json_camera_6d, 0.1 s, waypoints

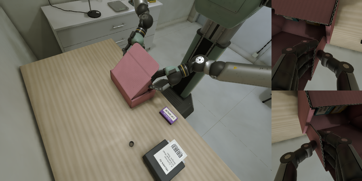R -50 -178 720, -47 88 -2, 79 41 -47, 0, tips 0 -7 143, 23 6 147, 0 7 147, -23 8 146. L 72 -28 632, -89 38 27, 30 90 -31, 0, tips 0 8 143, 23 -6 147, 0 -6 146, -23 -7 146. Base. Camera 625, 10 -56 -82
{"right": {"position": [-0.050, -0.178, 0.720], "rotation": [0.406, 0.230, 0.884, 0.786, 0.406, -0.467], "gripper": 0.000, "thumb": [0.000, -0.007, 0.143], "index": [0.023, 0.006, 0.147], "middle": [0.000, 0.007, 0.147], "ring": [-0.023, 0.008, 0.146]}, "left": {"position": [0.072, -0.028, 0.632], "rotation": [0.358, 0.195, 0.913, 0.297, 0.903, -0.309], "gripper": 0.000, "thumb": [0.000, 0.008, 0.143], "index": [0.023, -0.006, 0.147], "middle": [0.000, -0.006, 0.146], "ring": [-0.023, -0.007, 0.146]}, "base": [0.000, 0.000, 0.000]}

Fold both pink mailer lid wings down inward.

{"right": {"position": [-0.049, -0.175, 0.735], "rotation": [0.297, 0.309, 0.903, 0.840, 0.365, -0.401], "gripper": 0.000, "thumb": [0.000, 0.019, 0.126], "index": [0.023, -0.010, 0.138], "middle": [0.000, -0.010, 0.138], "ring": [-0.023, -0.009, 0.138]}, "left": {"position": [0.077, -0.022, 0.641], "rotation": [0.264, 0.291, 0.920, 0.217, 0.911, -0.350], "gripper": 0.000, "thumb": [0.000, -0.018, 0.128], "index": [0.023, 0.008, 0.140], "middle": [0.000, 0.010, 0.138], "ring": [-0.023, 0.010, 0.137]}, "base": [0.000, 0.001, -0.001]}
